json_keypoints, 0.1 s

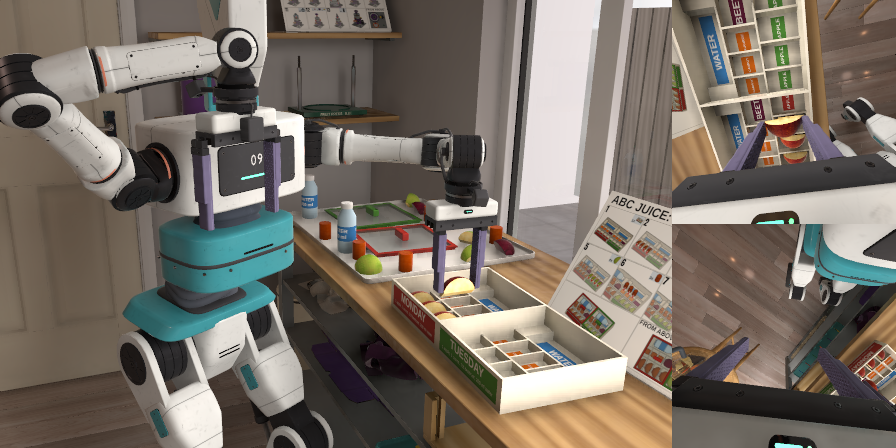R 316 -197 1098, 0 0 -100, 0 100 0, 128. L 506 178 911, -1 1 -100, -51 -86 0, 67. Base. Camera 1111 -876 1394, -63 72 -29, 75 66 0
{"right": {"points": [316.0, -197.3, 1217.6, 316.0, -271.4, 1097.6, 316.0, -123.4, 1097.5]}, "left": {"points": [507.2, 177.9, 1031.0, 483.8, 141.0, 911.1, 527.9, 216.0, 911.0]}, "base": [0.0, 0.0, 0.000]}

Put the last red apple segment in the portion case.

{"right": {"points": [315.9, -197.2, 1217.6, 315.8, -271.2, 1097.6, 315.8, -123.2, 1097.6]}, "left": {"points": [524.6, 159.7, 1020.5, 504.4, 123.4, 900.4, 544.7, 196.2, 900.5]}}
